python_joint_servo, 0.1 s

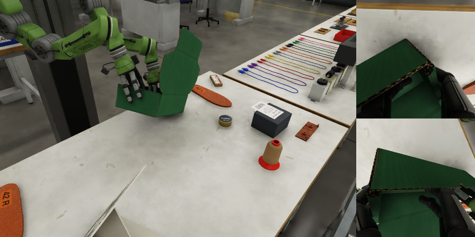R joints -24 1 51 67 141 114 27, 580 21 170, 40 15 -90, -72 66 -21, 74, tips 21 -83 138, 18 8 142, -18 14 144, -18 -91 134. L joints 1 -25 50 75 29 -86 -66, 537 190 38, 47 -5 -88, 1 100 -6, 26, tips 19 16 150, 18 -25 145, -18 -15 144, -18 38 151. Torso joints 792. Base. Camera 1258 -469 663, -55 58 -60, 71 70 3
right.servo_j([-0.426, 0.011, 0.883, 1.173, 2.457, 1.992, 0.463])
right.gripper.move(0.074)
right.move_thumb(0.021, -0.083, 0.138)
right.move_index(0.018, 0.008, 0.142)
right.move_middle(-0.018, 0.014, 0.144)
right.move_ring(-0.018, -0.091, 0.134)
left.servo_j([0.021, -0.430, 0.875, 1.308, 0.505, -1.509, -1.148])
left.gripper.move(0.026)
left.move_thumb(0.019, 0.016, 0.150)
left.move_index(0.018, -0.025, 0.145)
left.move_middle(-0.018, -0.015, 0.144)
left.move_ring(-0.018, 0.038, 0.151)
torso.move(0.792)
base.move(0.000, 0.000, 0.000)

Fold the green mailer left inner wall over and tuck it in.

right.servo_j([-0.408, -0.027, 0.896, 1.210, 2.452, 2.010, 0.493])
right.gripper.move(0.049)
right.move_thumb(0.018, -0.040, 0.147)
right.move_index(0.018, 0.015, 0.144)
right.move_middle(-0.018, 0.013, 0.143)
right.move_ring(-0.018, -0.044, 0.147)
left.servo_j([0.011, -0.438, 0.877, 1.319, 0.495, -1.499, -1.165])
left.gripper.move(0.004)
left.move_thumb(0.018, -0.002, 0.143)
left.move_index(0.018, -0.026, 0.145)
left.move_middle(-0.018, -0.015, 0.143)
left.move_ring(-0.017, -0.006, 0.141)
torso.move(0.790)
